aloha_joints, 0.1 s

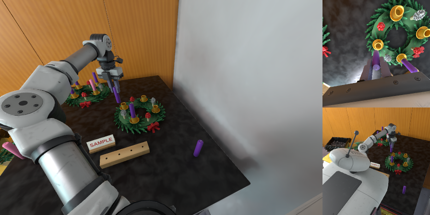R joints -40 117 89 65 66 102 0, 834 43 173, 0 -1 -100, -47 -88 1, 21. Torso joints 666. Base. Head -18 38. Camera 252 -27 470, 75 -25 -62, -31 -95 0
[-0.697, 2.036, 1.551, 1.131, 1.144, 1.774, 0.002, 0.19, 0.666, 0.000, 0.000, 0.000, -0.318, 0.665]

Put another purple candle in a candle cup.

[-0.643, 2.027, 1.576, 1.103, 1.148, 1.762, -0.084, 0.17, 0.666, 0.000, 0.000, 0.000, -0.318, 0.665]
